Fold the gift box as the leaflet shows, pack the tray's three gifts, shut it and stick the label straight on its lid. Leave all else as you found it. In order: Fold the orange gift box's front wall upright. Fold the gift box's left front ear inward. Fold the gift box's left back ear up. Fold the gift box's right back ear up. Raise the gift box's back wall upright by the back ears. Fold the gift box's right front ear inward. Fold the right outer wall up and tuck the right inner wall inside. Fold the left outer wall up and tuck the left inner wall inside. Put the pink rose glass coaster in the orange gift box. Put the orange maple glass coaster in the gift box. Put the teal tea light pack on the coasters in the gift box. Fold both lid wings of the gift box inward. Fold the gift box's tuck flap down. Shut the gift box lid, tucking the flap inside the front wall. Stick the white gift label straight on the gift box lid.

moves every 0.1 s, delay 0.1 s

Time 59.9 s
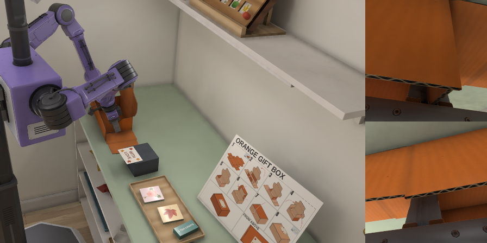C532 R446766643526596510464500593002e459659580 L431766696542589516463500593007e379639676

R501502503
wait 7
R501502502500500500522
hold
hold
R501501503
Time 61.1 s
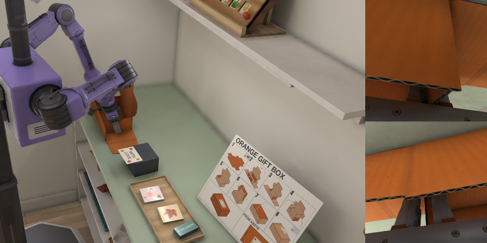C532 R446766643526596511464500593024e459659580 L431766696542589516463500593007e379639676

hold
R498500501498500504500
R495498498496500509500
R492495496494500512500
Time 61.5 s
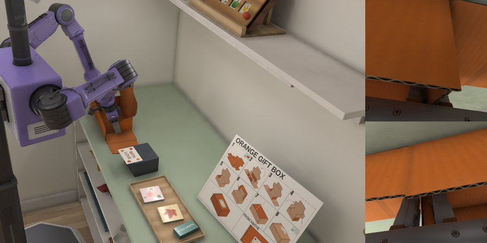C532 R445765643524597510464499593024e461659579 L431766696542589516463501593007e379639676

R490492496494499512500
R496493487495499509500
R506497474e519494479
R516500461499500502500e523488471
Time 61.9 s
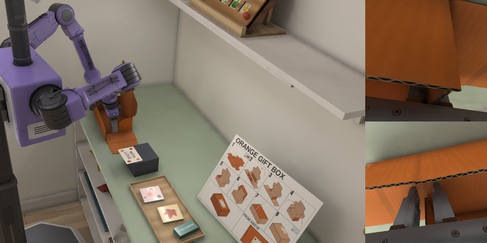C532 R442762639510599504463500593024e466658574 L431766696542589516463501593007e379639676

R520501455e524486466
R513501453e519484468
R500501453500500500500e513484473
R482501460501500500500e504485486
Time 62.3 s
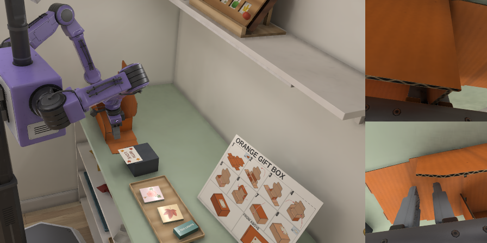C532 R447762621509599505463499593024e473653562 L431766696542589516463500593007e379639677

R466502470502500500500e495488501
R457503489502500500500e487494517
R457503508502500500500e482501526
R467502527503500500500e482506527
